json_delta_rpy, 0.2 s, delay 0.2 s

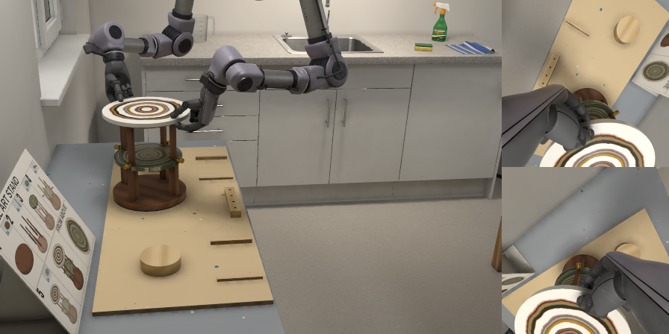R 405 -111 1082, 24 90 -37, -8 -36 -93, 7, tips 15 36 124, 21 58 127, 5 59 124, -12 43 56, -28 40 51. L 368 124 1083, 51 -78 -36, 18 -32 93, 7, tips 15 -36 124, 21 -58 125, 5 -58 126, -12 -43 55, -28 -40 51. Base. Camera 1295 1433 1629, -62 -67 -39, -74 67 3

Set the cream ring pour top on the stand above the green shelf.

{"right": {"position": {"x": 0.9, "y": -0.3, "z": -3.9}, "grip": 0.00}, "left": {"position": {"x": -0.3, "y": -0.4, "z": -4.3}, "grip": 0.00}}
